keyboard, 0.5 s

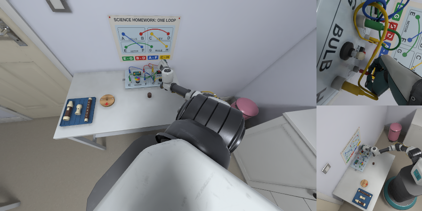R 109 575 695, 54 42 73, -80 0 59, 0, tips 17 37 105, 20 53 108, 7 44 72, -10 40 63, -21 39 58. Base. Head -52 57. Camera 640, 6 87 50, 100 -7 0

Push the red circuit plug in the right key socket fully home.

> d3 f11 s2 thumb 1 6 -3 index 1 -5 -4 middle 0 0 -5 ring 0 0 -5 little 0 0 -4
